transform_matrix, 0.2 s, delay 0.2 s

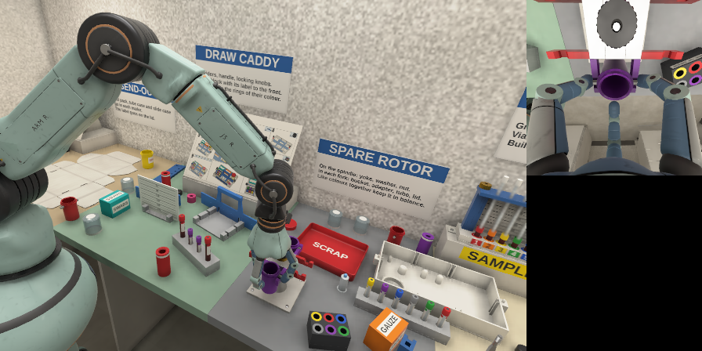R 248 -476 959, 2 -1 -100, -50 -86 0, 54, tips 0 -40 146, 35 22 147, -21 12 143. Base. Camera -224 -674 1474, 81 39 -44, 47 -88 8
matrix: 0.865 -0.502 0.019 0.248 -0.502 -0.865 -0.007 -0.476 0.020 -0.003 -1.000 0.959; gripper: 0.054; thumb: 0.000 -0.040 0.146; index: 0.035 0.022 0.147; middle: -0.021 0.012 0.143
base: 0.000 0.000 0.000

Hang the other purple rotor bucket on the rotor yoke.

matrix: 0.865 -0.502 0.020 0.248 -0.502 -0.865 -0.007 -0.476 0.020 -0.004 -1.000 0.959; gripper: 0.078; thumb: 0.000 -0.053 0.147; index: 0.047 0.027 0.147; middle: -0.038 0.022 0.146
